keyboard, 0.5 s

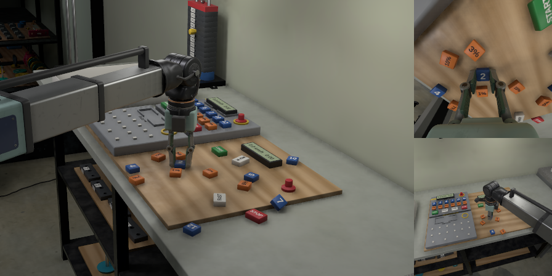R -49 587 1356, 0 100 0, 99 0 -11, 26. Base. Camera 618, 1 36 93, 100 -3 0

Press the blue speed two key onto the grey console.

> a5 r42 w10 e1 x26
